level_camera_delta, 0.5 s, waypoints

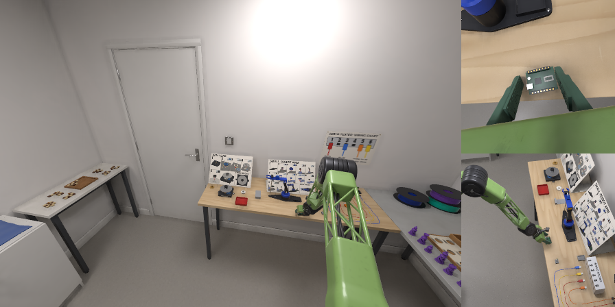R 546 955 981, 3 80 60, 100 0 -6, 60. Base. Camera 970, 0 42 91, 100 0 0

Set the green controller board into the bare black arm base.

R500501500500500500460 B500500500
